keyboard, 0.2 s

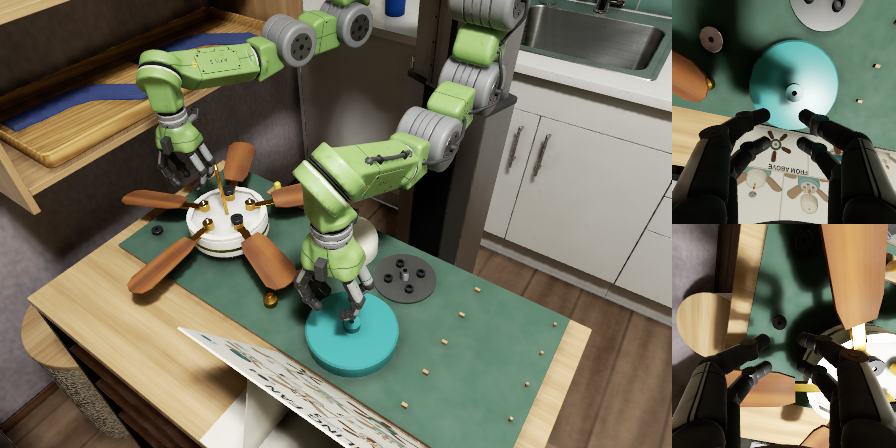R -346 685 872, 0 100 0, 96 0 -29, 30, tips 18 -23 146, 18 23 147, -18 23 147, -18 -23 147. L -20 647 496, 0 100 0, 92 0 -40, 31, tips 19 23 146, 18 -24 147, -18 -23 146, -18 24 147. Base. Camera 786, -2 69 72, 100 3 0

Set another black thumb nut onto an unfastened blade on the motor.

R> a4 f22 w16 q19
